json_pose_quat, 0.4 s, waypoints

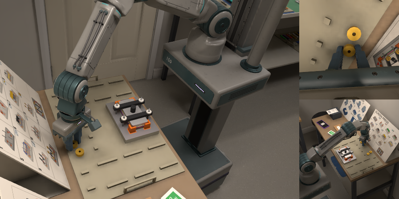R 673 131 22, 1 0 -100, 90 43 1, 25. Base. Camera 878 689 746, -49 -57 -66, -83 54 14
{"arm": {"position": [0.673, 0.131, 0.022], "rotation": [0.002, 0.533, 0.846, 0.004], "gripper": 0.025}, "base": [0.000, 0.000, 0.000]}

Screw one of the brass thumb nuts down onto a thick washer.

{"arm": {"position": [0.659, 0.126, 0.054], "rotation": [0.002, 0.486, 0.874, 0.004], "gripper": 0.019}}
